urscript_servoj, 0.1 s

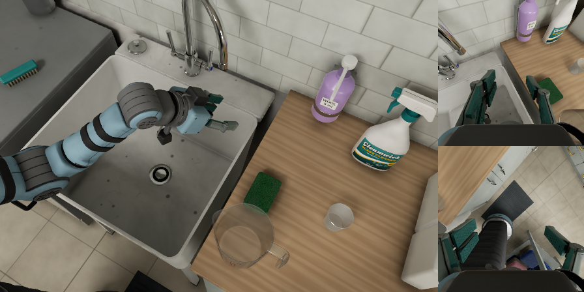R joints 69 1 46 1 -115 -1, 551 -212 1129, 0 0 -100, 0 -100 0, 120. L joints 36 20 88 7 -80 15, 591 390 1098, 68 22 -70, 32 -95 0, 60. Torso joints 488. Camera 470 -2 1709, 13 46 -88, 96 -28 0
servoj([1.2090, 0.0234, 0.8022, 0.0168, -2.0108, -0.0146]) # right
rq_move(0) # right
servoj([0.6238, 0.3576, 1.5364, 0.1256, -1.3971, 0.2554]) # left
rq_move(128) # left
set_torso([0.488])

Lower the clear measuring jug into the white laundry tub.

servoj([0.6762, 0.2873, 1.5185, 0.1845, -1.4955, 0.1347]) # left
